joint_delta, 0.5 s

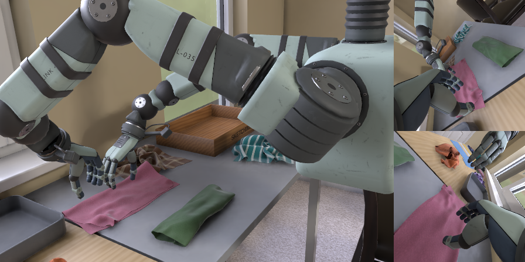R joints 100 -6 34 50 -7 -37 -70, 588 88 794, 2 4 -100, 12 99 5, 51, tips 12 8 104, 18 71 105, 3 71 105, -10 72 102. L joints 125 15 -24 82 -66 -34 -64, 511 250 870, 1 -6 -100, -17 98 -6, 40, tips 13 -13 104, 18 -66 105, 3 -66 105, -10 -66 102. Torso joints 643. Base. Camera -79 681 1223, 55 -77 -33, -82 -57 -4

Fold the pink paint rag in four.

R470485492463498493493501t500500500i500500500m500500500r500500500 L500500500500500500500499t500500500i500500500m500500500r500500500 B500500500
